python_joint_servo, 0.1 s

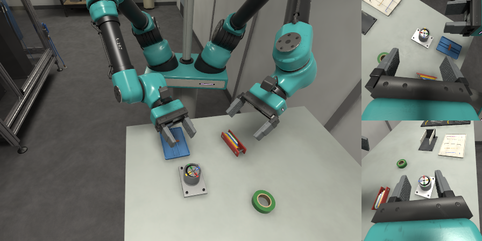R joints -7 44 97 137 28 10, 738 -2 1008, 78 55 -30, 58 -82 1, 56. L joints -4 33 88 37 35 96, 712 168 1048, 44 -63 -64, -82 -57 -1, 94. Camera 1094 2 1431, -70 -2 -71, -4 100 2
right.servo_j([-0.114, 0.764, 1.693, 2.386, 0.483, 0.179])
right.gripper.move(0.056)
left.servo_j([-0.063, 0.580, 1.534, 0.646, 0.612, 1.682])
left.gripper.move(0.094)

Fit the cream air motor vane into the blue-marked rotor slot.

right.servo_j([-0.134, 0.691, 1.667, 2.125, 0.292, 0.464])
right.gripper.move(0.092)
left.servo_j([-0.064, 0.580, 1.535, 0.646, 0.611, 1.683])
